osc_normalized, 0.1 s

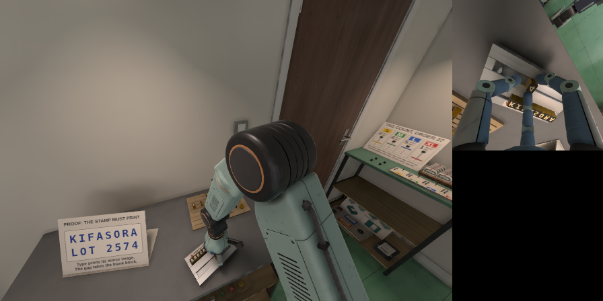R 354 99 38, -2 0 -100, -36 93 0, 28, tips 0 -22 146, 20 11 147, -19 12 146. Base. Camera 54 178 726, 80 -31 -52, -36 -93 0

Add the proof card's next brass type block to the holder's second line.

[0.006, -0.001, 0.030, 0.000, 0.000, 0.000, 0.60, 0.000, 0.000, 0.000, 0.000, 0.000, 0.000, 0.000, 0.000, 0.000, 0.000, 0.000, 0.000]
